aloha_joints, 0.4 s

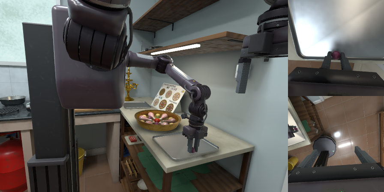R joints -14 139 28 114 -73 45 140, 421 -292 373, 0 0 -100, 0 -100 0, 110. L joints 88 14 -116 83 -64 1 80, 481 49 32, 0 0 -100, 98 18 0, 25. Torso joints 782. Base. Camera 120 -542 410, 17 97 -19, 99 -16 5
[1.538, 0.243, -2.024, 1.443, -1.112, 0.023, 1.392, 0.23, -0.239, 2.422, 0.488, 1.986, -1.266, 0.782, 2.436, 1.00, 0.782, 0.000, 0.000, 0.000]

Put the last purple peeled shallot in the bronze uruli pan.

[1.584, 0.264, -1.989, 1.487, -1.162, 0.045, 1.408, 0.21, -0.240, 2.423, 0.488, 1.985, -1.265, 0.782, 2.436, 1.00, 0.782, 0.000, 0.000, 0.000]
